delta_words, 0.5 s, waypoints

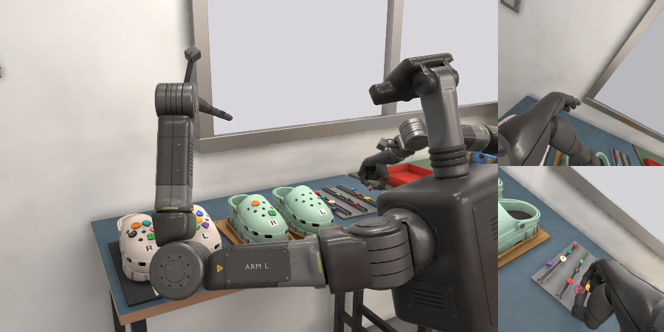R 361 429 1218, -10 99 2, -52 -7 85, 7, tips 18 31 107, 18 61 108, 6 44 66, -10 41 59, -22 40 54. L -99 151 992, 58 38 72, 77 3 -64, 96, tips 15 12 123, 21 -106 124, 4 -106 125, -13 -107 122, -28 -104 102. Base. Camera 509, -1 27 96, 100 3 0

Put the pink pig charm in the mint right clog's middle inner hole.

R left 170 up 48 near 118 cw 7 tipleft 12 close 4t500502498i500496498m500500500r500500501l500500500 L left 1 tipaway 0 B500500500
